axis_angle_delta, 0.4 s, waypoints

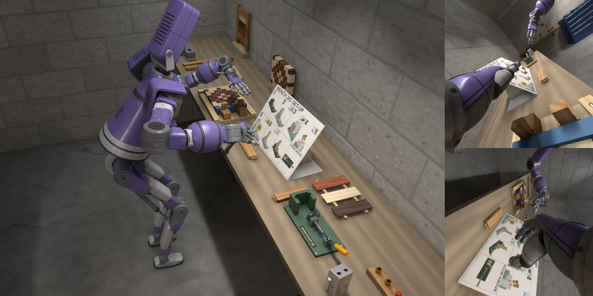R 390 -369 1026, 79 0 -61, -1 100 0, 43, tips 15 18 125, 24 76 126, 6 76 125, -10 41 66. L 510 121 954, 8 -43 -90, -9 90 -44, 28, tips 56 -104 74, 27 -141 100, 4 -153 102, -18 -145 97. Base. Camera -183 -1583 1966, 27 76 -59, 94 -33 0

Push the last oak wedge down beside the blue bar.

done
